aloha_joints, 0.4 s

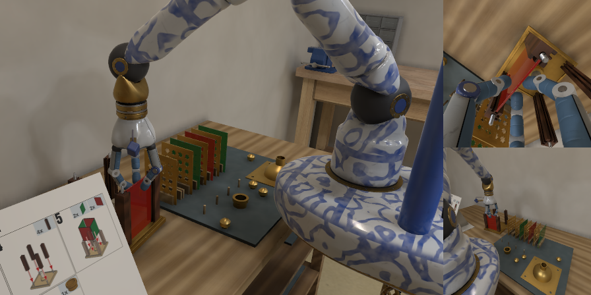R joints -54 41 -28 97 23 50 3, 459 271 139, -3 -2 -100, 97 23 -3, 18, tips 0 -18 147, 14 9 146, -15 8 146. Torso joints 578. Base. Camera -58 820 542, 46 -80 -39, -85 -52 6
[-0.949, 0.714, -0.486, 1.691, 0.406, 0.873, 0.058, 0.13, 0.000, -0.018, 0.147, 0.014, 0.009, 0.146, -0.015, 0.008, 0.146, 0.578, 0.000, 0.000, 0.000]

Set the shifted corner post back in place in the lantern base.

[-0.949, 0.714, -0.486, 1.691, 0.406, 0.873, 0.058, 0.29, 0.000, -0.028, 0.146, 0.025, 0.015, 0.146, -0.025, 0.014, 0.147, 0.578, 0.000, 0.000, 0.000]
